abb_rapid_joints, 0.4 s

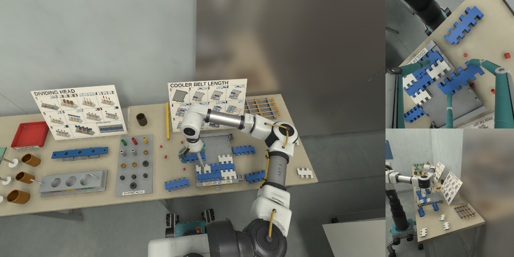R joints 85 33 -85 106 -87 99 -128, 393 -61 73, -18 -6 -98, 92 35 -19, 117, tips 0 -64 200, 57 32 199, -57 32 200. Torso joints 366. Base. Head -6 60. Camera 69 -12 995, 49 -5 -87, -10 -99 0
MoveAbsJ [84.8,33.5,-85.1,106.1,-86.6,99.3,-127.6], vmax, fine, tool0;
g_MoveTo 116.9;
Set_thumb [0.0,-63.8,199.8];
Set_index [57.1,31.7,199.3];
Set_middle [-57.0,32.2,199.6];
Set_torso [366.3];
Set_base [0.0,0.0,0.0];
Set_head [-5.7,60.2];

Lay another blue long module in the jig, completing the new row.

MoveAbsJ [83.9,42.8,-84.8,106.4,-87.8,99.4,-135.6], vmax, fine, tool0;
g_MoveTo 102.2;
Set_thumb [0.0,-64.0,199.8];
Set_index [48.0,30.6,199.3];
Set_middle [-48.6,30.4,199.7];
Set_base [0.0,-0.1,0.0];
